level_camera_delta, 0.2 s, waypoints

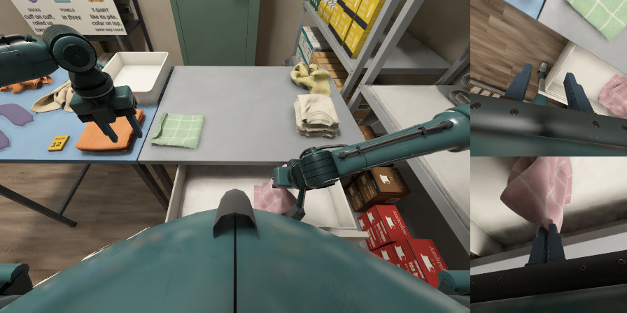R 144 495 279, -7 92 37, -100 -7 -2, 3. L -279 356 342, 0 100 0, 97 0 26, 50. Base. Head 0 53. Camera 1347, 0 80 61, 100 0 0

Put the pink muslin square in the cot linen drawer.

R521517501501499502501 L500500500500500500500 B500500500
